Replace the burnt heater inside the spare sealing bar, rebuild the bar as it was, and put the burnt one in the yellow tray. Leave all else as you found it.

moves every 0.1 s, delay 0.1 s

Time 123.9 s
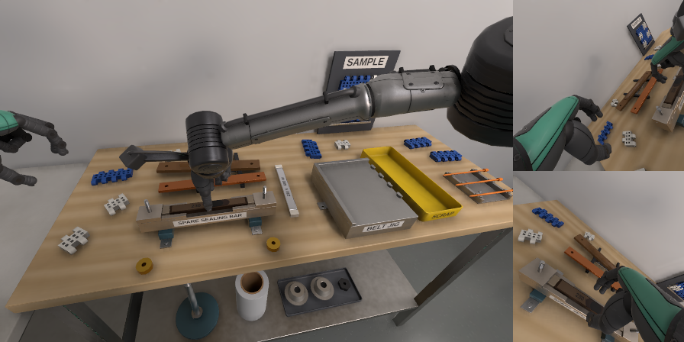C539 R478590341500600500481500598042t515518624i523575625m507576625r490540566l478540559e564517306 L411564330511594532470534411050t515486624i524421625m506420626r490460566l479461559e374532212 E488531

R500504500t500505500i500495500m500495500
R501509500
R501513500t500501500i501500500m499500500
R501513500t501510498i500496499m500496499r500500499
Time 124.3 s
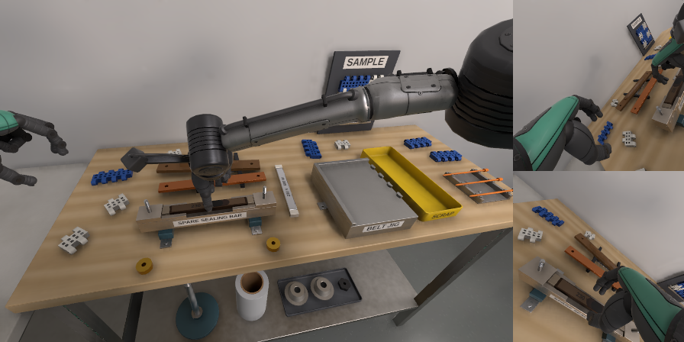C539 R478591341500600500481500598036t515521624i523571625m506572625r490540566l478540559e564518307 L411564330511594532470534411050t515486624i524421625m506420626r490460566l479461559e374532212 E488531

R500512499t500501500i500499500m500499500r499500500
R500509499t501510498i499494499m500494499r500500499
R500505500t499497501i500501501m500500501r500500501
hold
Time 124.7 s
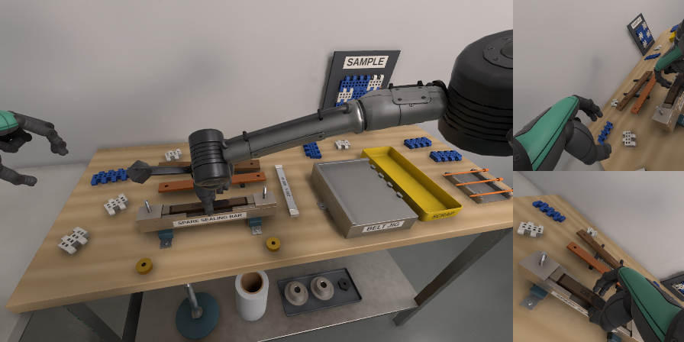C539 R478596341500600500481500598029t515526624i524570625m506570625r490540566l478540559e563520307 L411564330511594532470534411050t515486624i524421625m506420626r490460566l479461559e374532212 E488531

Rt499496501
Rt500496501m500501500
R501501499t500495501
R501499499
R501497499t499495501
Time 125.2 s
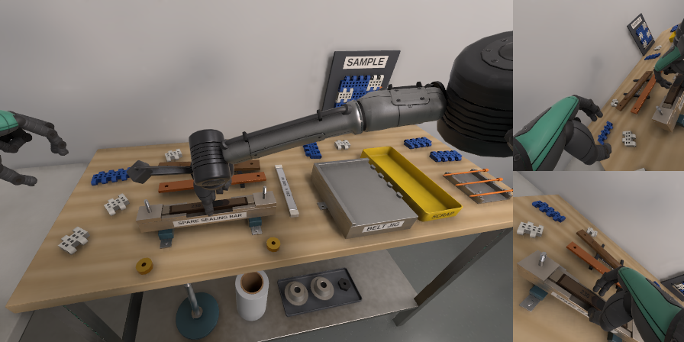C539 R478596341500600500481500598030t515525624i524570626m506570625r490540566l478540559e563521307 L411564330511594532470534411050t515486624i524421625m506420626r490460566l479461559e374532212 E488531

R500496500
Rt500501500
hold
hold
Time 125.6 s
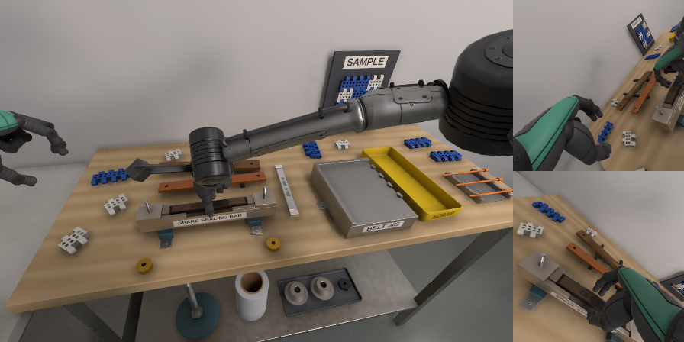C539 R478595341500600500481500598034t515522625i524570626m506571625r490540566l478540559e564520307 L411564330511594532470534411050t515486624i524421625m506420626r490460566l479461559e374532212 E488531

Rt500507500i500494500m500495500
hold
Rt500506500i500493500m500495500
Rt500506500i500493500m500495500
Rt500501500i500493500m500495500
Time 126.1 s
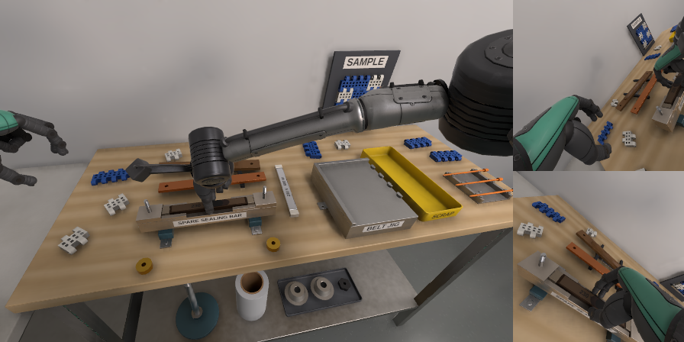C539 R478595341500600500481500598023t515528625i524565626m506566625r490540566l478540559e564520307 L411564330511594532470534411050t515486624i524421625m506420626r490460566l479461559e374532212 E488531

Rt500500499i500498499m500495500
Rt500505499i500496499m500499500
Rt501515496i499494498m500497498r500500498
Rt502524493i498490497m500494496r500500497l501500497
